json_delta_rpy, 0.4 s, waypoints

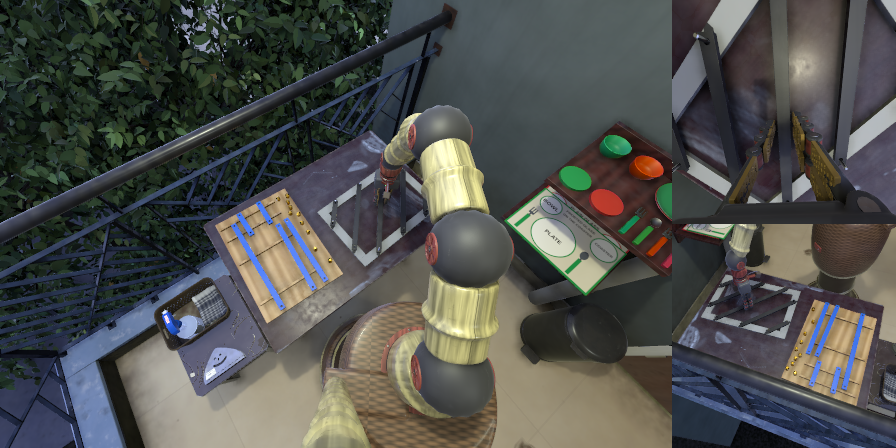R 656 69 652, 0 0 -100, 0 100 0, 28. Base. Camera 41 199 1682, 42 4 -91, 10 -99 0

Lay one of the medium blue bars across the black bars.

{"arm": {"position": {"x": -7.1, "y": 7.4, "z": 46.0}, "rotation": {"roll": 0.0, "pitch": -0.1, "yaw": 1.0}}, "base": {"forward": 0.1, "left": -0.1, "turn_left": 0.0}}
